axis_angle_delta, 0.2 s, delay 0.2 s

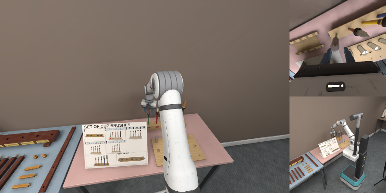R 645 -42 209, -1 1 -100, -38 -92 0, 41. Base. Camera 9 131 819, 81 -18 -56, -22 -98 0

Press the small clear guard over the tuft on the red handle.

position: -8.6 -2.0 -5.0; rotation: 0.37 0.92 0.13 0.2
base: 0.0 0.0 0.0
